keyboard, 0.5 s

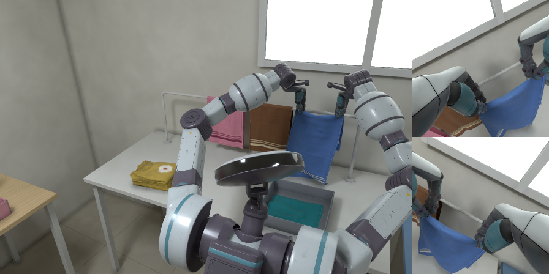R 600 587 1381, -7 98 18, 40 -14 91, 0, tips 21 50 153, 30 64 155, 6 63 154. L 442 586 1461, 19 98 4, -50 13 -86, 0, tips 22 -46 154, 30 -64 155, 6 -63 155. Base. Camera 1816, -2 44 90, 100 4 0

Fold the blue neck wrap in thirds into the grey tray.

R> a21 r58 s21 i1 e1 L> a21 r58 s19 i1 l1
